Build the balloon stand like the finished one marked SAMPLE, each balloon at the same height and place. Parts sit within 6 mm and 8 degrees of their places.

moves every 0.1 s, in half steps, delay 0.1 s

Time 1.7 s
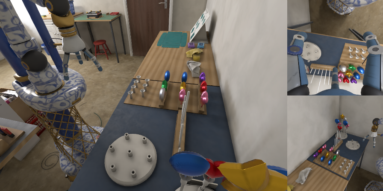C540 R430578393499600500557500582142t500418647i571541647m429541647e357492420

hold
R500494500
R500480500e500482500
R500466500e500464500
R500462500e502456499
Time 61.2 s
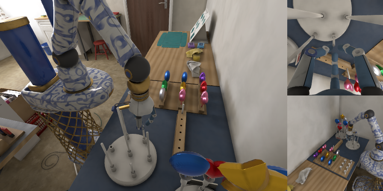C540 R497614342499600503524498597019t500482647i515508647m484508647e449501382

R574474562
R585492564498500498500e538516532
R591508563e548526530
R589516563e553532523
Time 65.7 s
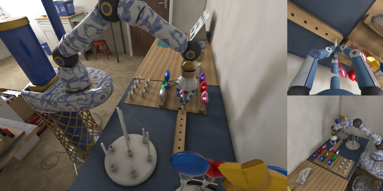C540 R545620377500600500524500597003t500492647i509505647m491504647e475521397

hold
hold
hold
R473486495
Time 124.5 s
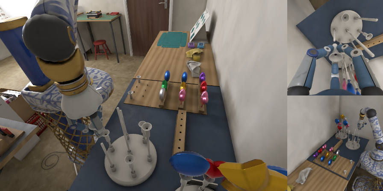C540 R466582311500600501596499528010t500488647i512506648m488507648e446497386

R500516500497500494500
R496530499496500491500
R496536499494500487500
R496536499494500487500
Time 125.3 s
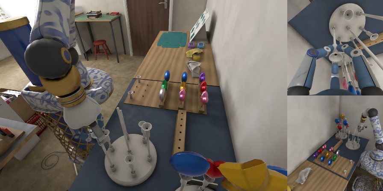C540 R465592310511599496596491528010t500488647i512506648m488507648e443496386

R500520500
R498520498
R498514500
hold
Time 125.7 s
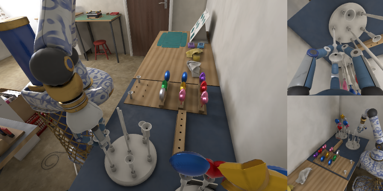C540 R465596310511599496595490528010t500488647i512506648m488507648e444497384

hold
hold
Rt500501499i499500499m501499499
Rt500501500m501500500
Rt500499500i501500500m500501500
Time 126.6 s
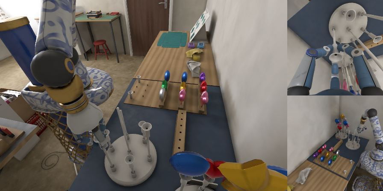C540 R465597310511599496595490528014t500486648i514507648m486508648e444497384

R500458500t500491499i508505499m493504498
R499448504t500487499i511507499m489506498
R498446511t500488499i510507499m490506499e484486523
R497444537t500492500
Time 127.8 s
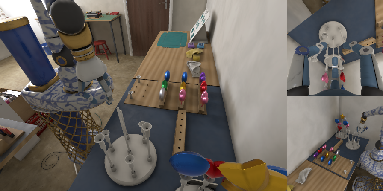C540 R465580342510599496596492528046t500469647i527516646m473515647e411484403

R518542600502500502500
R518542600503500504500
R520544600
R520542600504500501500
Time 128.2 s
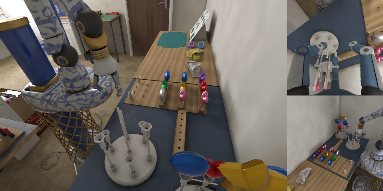C540 R469590366507600496596494528046t500469647i527516646m473515647e405484404

R520540600504500501500
R520542600503500504500
R520542600
R521542602504498501500
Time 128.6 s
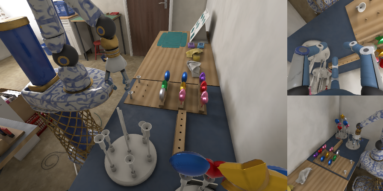C540 R472598384506600497596495528046t500469647i527516646m473515647e409484406

R519542602504500501500
R519542602
R519542602502500502500
R518542600
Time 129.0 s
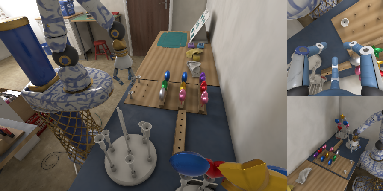C540 R476608408504600498596497528046t500469647i527516646m473515647e419485411

R521542602505500503500e559518554
R521542602e556522561
R519542602
R519540602504500501500
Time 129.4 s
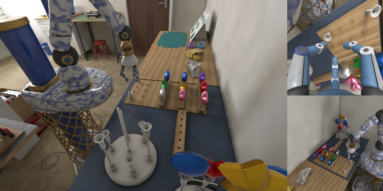C540 R480617429502600498596499528046t500469647i527516646m473515647e431488422

R519540602
R521540602
R520540600502500502500
R518536586
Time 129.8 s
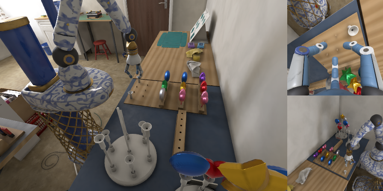C540 R483625450501600499596500528046t500469647i527516646m473515647e440495435

R514528567
R507516537
hold
hold
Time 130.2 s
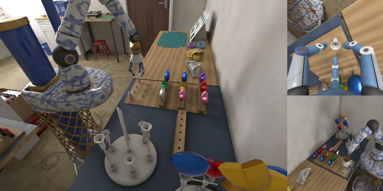C540 R485632465500600499596501528046t500469647i527516646m473515647e444501445

hold
hold
hold
R502514500
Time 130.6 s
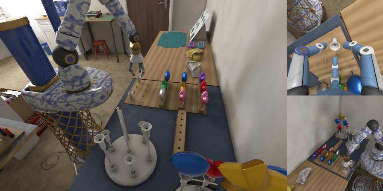C540 R486632465500600500596500528046t500469647i527516646m473515647e445501444

R502528500
R502536500
R500536498
R500536498
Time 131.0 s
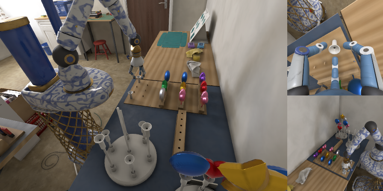C540 R486637465500600500596500528046t500469647i527516646m473515647e448504446

R500532498
R500520500
hold
hold
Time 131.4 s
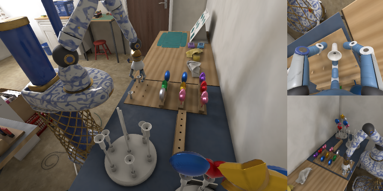C540 R486643464500600500596500528046t500469647i527516646m473515647e452507448

hold
Rt500515501i491495502m509495502
hold
Rt500517500i491495502m510495502
Rt500509499i488493499m512493499
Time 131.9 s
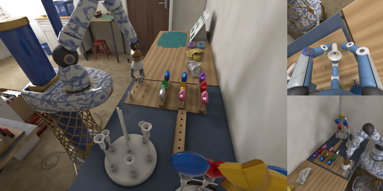C540 R486643464500600500596500528028t500481648i521512648m480512649e452507448

Ri490494498m509495498
Rt500503499
Rt500503499i494497498m504498498
Rt500504498i492496496m507497496
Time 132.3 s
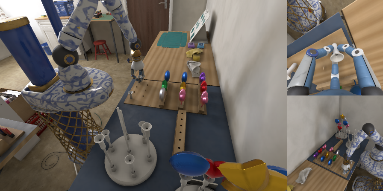C540 R486643464500600500596500528013t500487647i513507648m487507648e452507448

Rt500504498i489494495m509495495
Rt500505497i487493493m511494494
Rt500506497i485493492m513494493
Rt500507497i484492492m515494493
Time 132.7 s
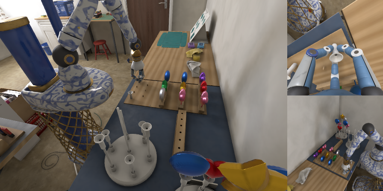C540 R486643464500600500596500528011t500487647i512506647m487506647e452507448

R500496498
R500482498
R500468498
R498458500
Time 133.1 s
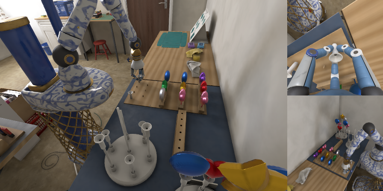C540 R486641464500600500596500528010t500487647i511506648m488506647e451506447

R500450498
R502432487
R501414473
R503406459
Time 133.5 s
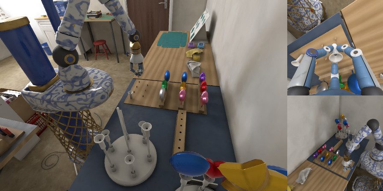C540 R486628463500600500596500528010t500487647i511506648m487506647e444500443

R504406444
R506410434
R505416428
R506420422
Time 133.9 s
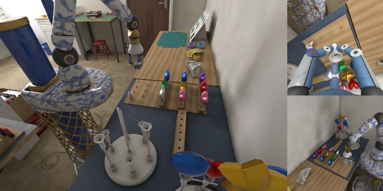C540 R487609451500600501596499528010t500487647i511506648m487506647e433490430

R505424418
R507428415
R506432411
R506436408
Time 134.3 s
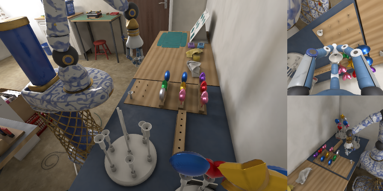C540 R488595436500600501596499528010t500487647i511506648m487506647e423486418

R505442404
R502450400
R500458396498500500500
R499468392
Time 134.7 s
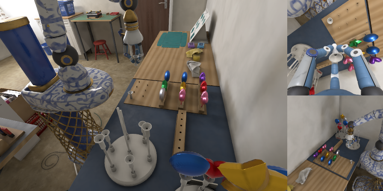C540 R489581414500600501596500528010t500487647i511506648m487506647e415484411

R494480389
R490494390
R486502391
R482508391
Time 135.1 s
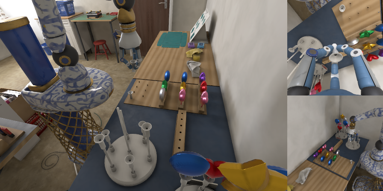C540 R487578391500600501596500528010t500487647i511506648m487506647e413484408

R478512390
R474512391
R472510391
R472510393e542506496
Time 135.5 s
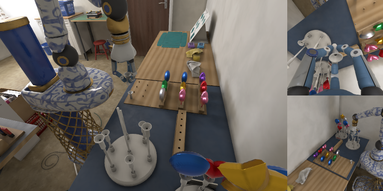C540 R483580368500600501596499528010t500487647i511506648m487506647e417484407

R471510397e550510495
R476508411
R479504431
R489502461
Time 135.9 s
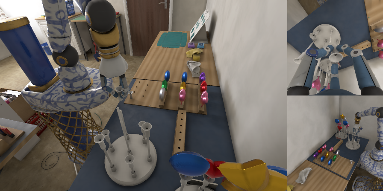C540 R477582348500600501596500528010t500487647i511506648m487506647e427486405

R496500487
hold
hold
R498516502499500496500
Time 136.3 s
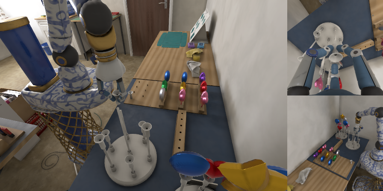C540 R476582345500600501596500528010t500487647i511506648m487506647e429487404

R497532505501500494500
R493538505501500492500
R495536505501500492500
R494530503501500494500
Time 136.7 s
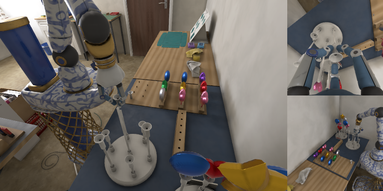C540 R475588346505600501596495528010t500487647i511506648m487506647e429487403

R498524500
R500520500
R500518500
R500522500t500502499i499500499m503501499
